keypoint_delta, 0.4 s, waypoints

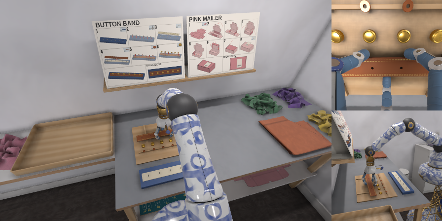R -10 742 631, 0 100 2, -96 0 27, 66, tips 0 -43 147, 38 21 147, -31 18 148. Base. Head -15 41. Camera 769, 0 66 75, 100 0 0

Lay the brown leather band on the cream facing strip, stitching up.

R510476462485500504514500495t500501500i499500500m504498499 B500500500
